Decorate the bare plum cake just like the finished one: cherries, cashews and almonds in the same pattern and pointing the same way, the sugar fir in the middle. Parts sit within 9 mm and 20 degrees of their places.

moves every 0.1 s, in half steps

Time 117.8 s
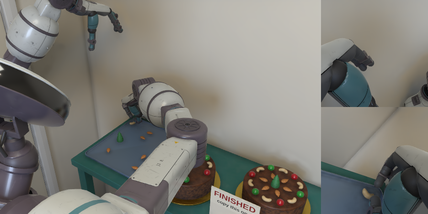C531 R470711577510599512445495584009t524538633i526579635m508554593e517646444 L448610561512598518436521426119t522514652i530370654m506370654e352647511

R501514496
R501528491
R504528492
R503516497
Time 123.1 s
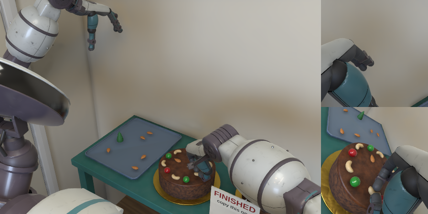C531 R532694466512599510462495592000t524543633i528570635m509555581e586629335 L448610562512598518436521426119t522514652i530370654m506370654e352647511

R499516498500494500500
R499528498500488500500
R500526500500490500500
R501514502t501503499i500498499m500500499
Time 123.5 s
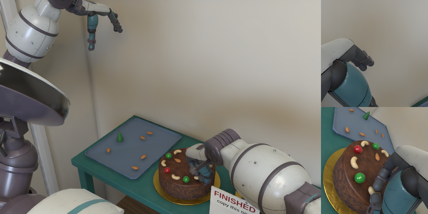C531 R532698466512599511457495590000t524543633i528570635m509555581e586631335 L448610562512598518436521426119t522514652i530370654m506370654e352647511

Rt500501500i500499500m500500499
Rt500499500i500501500m500500501
R499500498m500500501
Rt500498500i500502500
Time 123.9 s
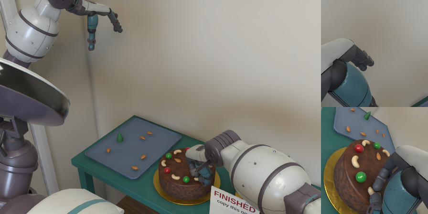C531 R532699466511599511457495590000t524542633i528570635m509555582e586631335 L448610562512598518436521426119t522514652i530370654m506370654e352647511

Rt500497500i499505500m500500504
Rt500496500i499507500m500500507
Rt500498500m500500507
Rm500500506
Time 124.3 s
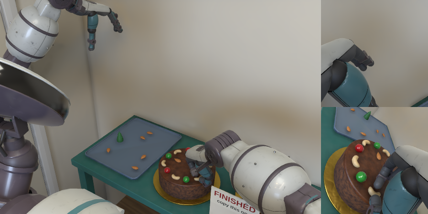C531 R532699466511599511457495590006t524539633i527576635m509555587e586631335 L448610562512598518436521426119t522514652i530370654m506370654e352647511

Rm500500504
R500498500m500500503
R499484503m500500502
R492470509500498500500t500499500i499501500
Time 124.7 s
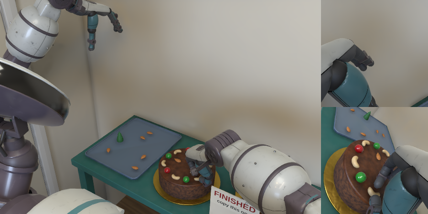C531 R532698466511599511457495590007t524539633i527578636m509554592e586631335 L448610562512598518436521426119t522514652i530370654m506370654e352647511

R472466531499492503500t500498500i499502500
R452470552497488503500e498484575
R439476569497486503500e494482595
R432484574498484505500e489490599
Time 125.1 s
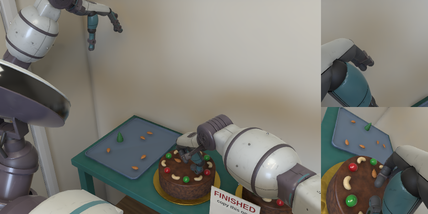C531 R523691476509599510450495586009t524537633i526579636m509554593e585628349 L448610562512598518436521426119t522514652i530370654m506370654e352647511

R430488575498484505500e484496603
R432494572498484505500e480502602
R432498574499484504500e475506599
R432502574499486504500e470506597
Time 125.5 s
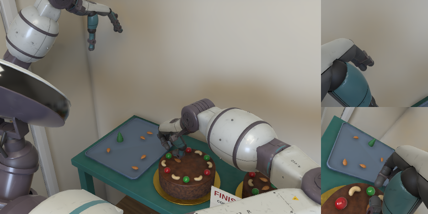C531 R508689492504600509440495580009t524537633i526580636m509554593e581628371 L448610562512598518436521426119t522514652i530370654m506370654e352647511

R432512574498486505500e464512599
R434520571497484503500e461520596
R435530571499484503500e460528588
R439540568499484504500e455534585
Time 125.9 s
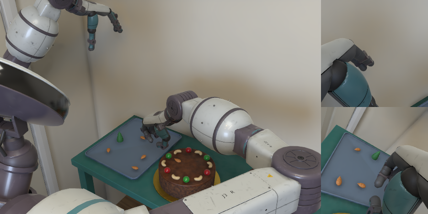C531 R493693508500600506431496572009t524537633i526580636m509554593e572632392 L448610562512598518436521426119t522514652i530370654m506370654e352647511

R447558556498484505500e457544572
R459568546497486503500e461550558
R474572528499488503500e471552538
R488560515501490502500e483542518
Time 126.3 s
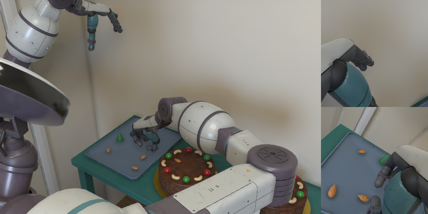C531 R484705517497600503424496565009t524537633i526580636m509554593e564642405 L448610562512598518436521426119t522514652i530370654m506370654e352647511

R498534505
hold
R500496500500500500500
hold
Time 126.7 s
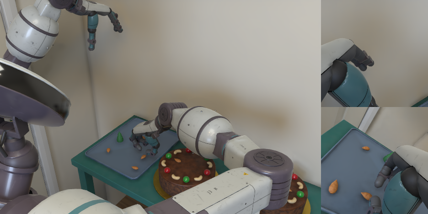C531 R483711518496600503422495563009t524537633i526580636m509554593e563645406 L448610562512598518436521426119t522514652i530370654m506370654e352647511

hold
hold
hold
R499516496
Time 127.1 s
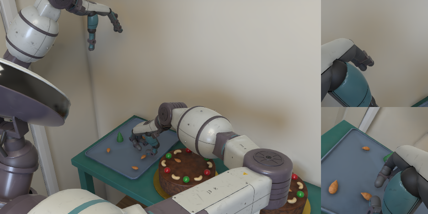C531 R483711518496600503422495563009t524537633i526580636m509554593e563645406 L448610562512598518436521426119t522514652i530370654m506370654e352647511

R496530493
R496530493
R497516499
R500506500
